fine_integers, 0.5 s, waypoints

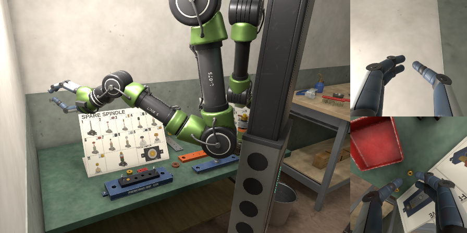R 54 -661 841, 0 0 -100, 96 26 0, 26, tips 0 -22 145, 12 21 147, -12 21 146. L 510 353 1237, 95 29 5, 4 1 -100, 15, tips 0 16 145, 12 -15 146, -12 -16 146. Base. Camera -227 832 1489, 47 -81 -37, -86 -51 4
5368,-66131,84058,-19056,-24934,55,2574,0,-2195,14540,1151,2105,14652,-1151,2072,14632,50993,35322,123686,-12985,9569,-10037,1489,0,1649,14528,1152,-1549,14636,-1152,-1552,14644,0,0,0

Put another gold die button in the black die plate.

5552,-66108,80022,-19056,-24936,53,2583,0,-2200,14537,1152,2053,14647,-1151,2079,14627,50995,35326,123687,-12999,9558,-10029,1496,0,1642,14523,1152,-1577,14620,-1151,-1583,14602,25,-7,-2
